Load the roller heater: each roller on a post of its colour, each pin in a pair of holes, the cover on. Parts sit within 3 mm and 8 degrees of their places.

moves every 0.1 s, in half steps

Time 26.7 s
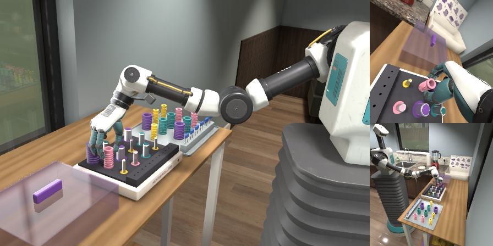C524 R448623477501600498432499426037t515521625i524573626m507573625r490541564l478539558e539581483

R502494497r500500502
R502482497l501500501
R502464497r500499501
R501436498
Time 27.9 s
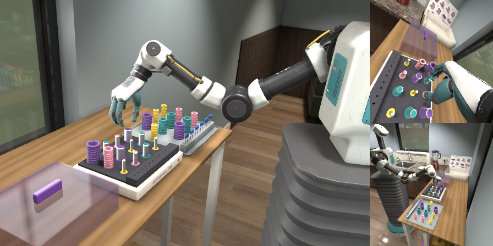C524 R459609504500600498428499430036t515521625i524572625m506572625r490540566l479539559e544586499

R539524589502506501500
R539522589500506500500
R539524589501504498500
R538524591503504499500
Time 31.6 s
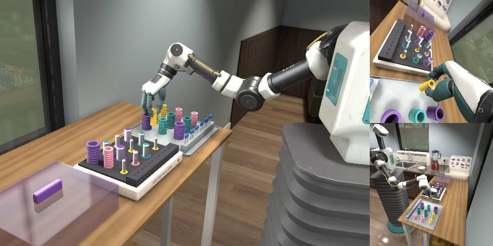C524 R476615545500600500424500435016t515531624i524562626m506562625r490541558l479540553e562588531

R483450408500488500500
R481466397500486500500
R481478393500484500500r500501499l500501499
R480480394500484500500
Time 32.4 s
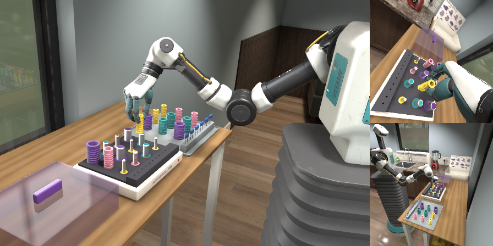C524 R467605502500600500439500421016t515531624i524562626m506562625r490542556l478541551e549591504

R481480393500484500500
R480480394500486500500
R482482395500486500500
R483486401500486500500
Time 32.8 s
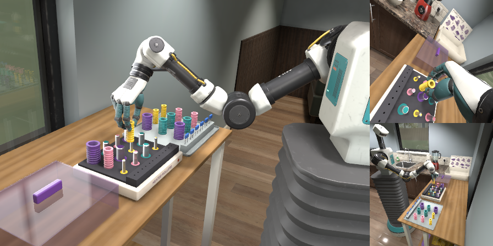C524 R463602480500600500448500415016t515531624i524562626m506562625r490542556l478541551e543587487

R485506421500488500500
R490526443500492500500
R497532470500496500500
R500524488
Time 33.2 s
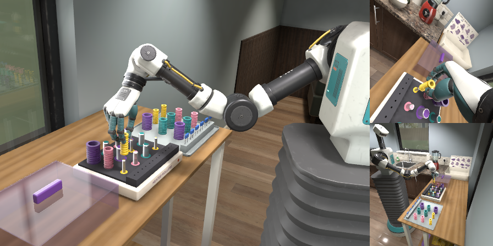C524 R461607470500600500453501412016t515531624i524562626m506562625r490542556l478541551e542585478

R502512497
hold
hold
hold
R502506497
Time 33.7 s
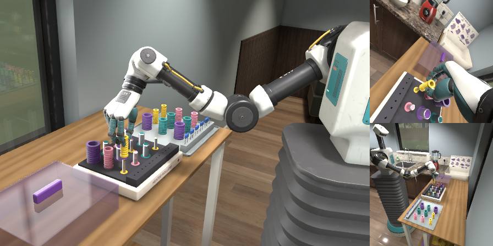C524 R461608470500600500452500412016t515531624i524562626m506562625r490542556l478541551e542586478

R502516497
R501524498
R499526497
R501536498
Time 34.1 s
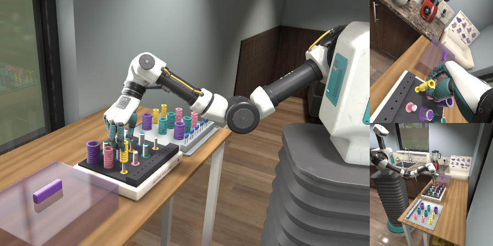C524 R461614470500600500452500412016t515531624i524562626m506562625r490542556l478541551e543587478

R502544497
R504538498
R503526499t500509498i499495499m501496499
R501510498t500503499i500498499m500499499
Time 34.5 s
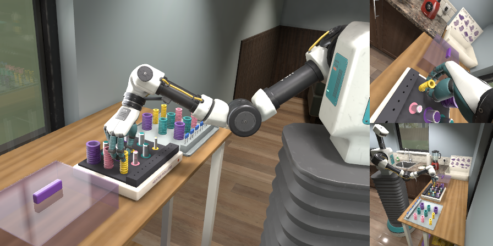C524 R461622470500600500452500412016t515530624i524562626m506562625r490542556l478541551e545589478

R502504497t500499500i500501500m500501500
Rt500497500i500503500m499503500
Rt500495500i500505500m500505500
Rt501493500i500508500m500508500r500500503l500499501
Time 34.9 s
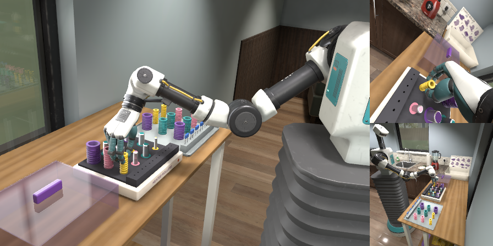C524 R461623470500600500452500412023t514527625i524565626m506565625r490542556l478541551e545589478

Rt501496500m500505500r500499504l501498505
R501496498i499503500m500503500r500500505l500499504
Rr500499504l500499503
Rr499500503l500500502
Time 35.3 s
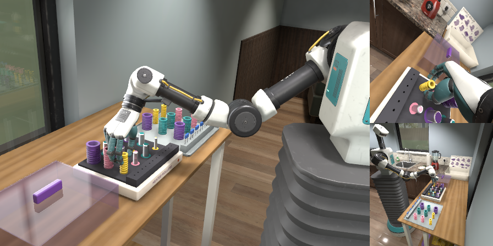C524 R461623470500600500452500412032t515523625i524571626m506571625r490542561l478540555e545589478

hold
R501486498r500500502l501500502
R503472499
R505446508500502500500r500500502l500500502
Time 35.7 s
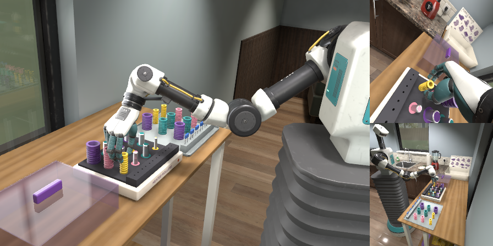C524 R461620470500600500452500412032t515523625i523571626m506571625r490541564l479539558e545589478

R507426519500504500500t500498500i500502500m501502500r500499501l500500502
R513436548500508500500t500493500i500507500m501507500r500499501
R523466577500514500500r500499501
R528494597500518500500
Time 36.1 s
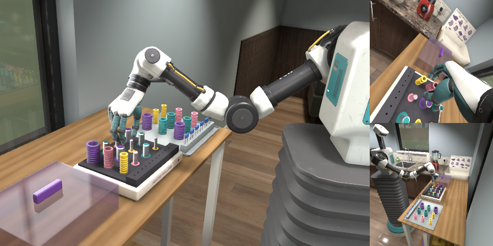C524 R463609480500600500447500415043t515518625i523576626m507576625r490541566l478539560e545589485

R527508601500518500500
R527512598500518500500
R526512596500518500500
R528512597500518500500
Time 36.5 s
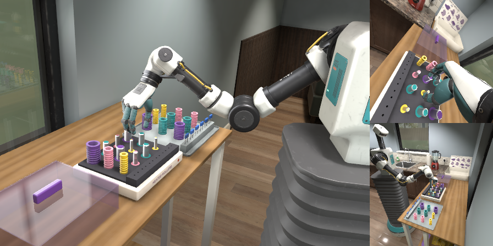C524 R469612501500600500436500423046t515516625i523577626m507578625r490540566l478539560e551594500

R527512598500518500500
R527512598500518500500
R528512597500518500500
R527512598502518501500
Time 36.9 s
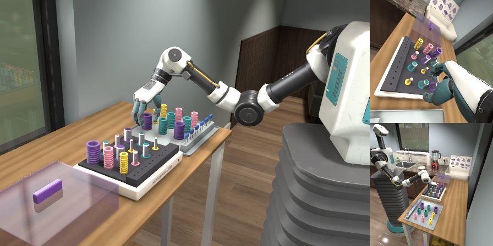C524 R474615522500600500427500432046t515516625i523577626m507578625r490540566l478539560e560595517

R528512597502518501500
R527512598500518500500
R527512598500518500500
R527512598500518500500
